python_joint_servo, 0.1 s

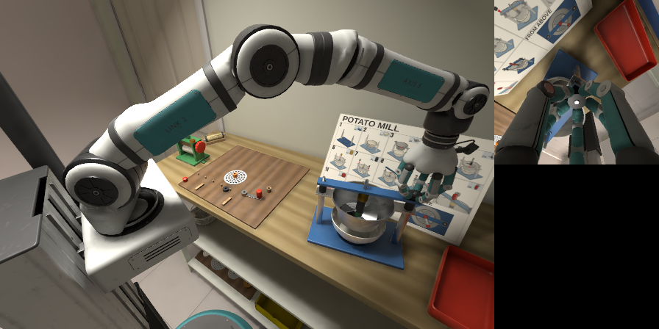R joints 28 56 56 0 68 144, 683 -333 1220, 0 0 -100, -99 -14 0, 25, tips 0 -20 146, 20 -8 146, 15 15 146, -10 17 145, -20 -3 146. Torso joints 956. Base. Camera 96 -456 1650, 44 70 -56, 81 -58 -10
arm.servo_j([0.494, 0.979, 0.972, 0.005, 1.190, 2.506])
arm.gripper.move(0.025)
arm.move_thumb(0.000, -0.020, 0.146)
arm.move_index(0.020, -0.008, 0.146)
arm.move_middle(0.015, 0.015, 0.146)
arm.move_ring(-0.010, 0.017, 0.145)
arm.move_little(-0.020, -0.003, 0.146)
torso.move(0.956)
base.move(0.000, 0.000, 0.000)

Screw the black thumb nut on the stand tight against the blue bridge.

arm.servo_j([0.494, 0.978, 0.970, 0.004, 1.193, 2.509])
arm.move_thumb(0.000, -0.021, 0.145)
arm.move_index(0.020, -0.008, 0.145)
arm.move_middle(0.015, 0.016, 0.146)
arm.move_little(-0.020, -0.004, 0.146)
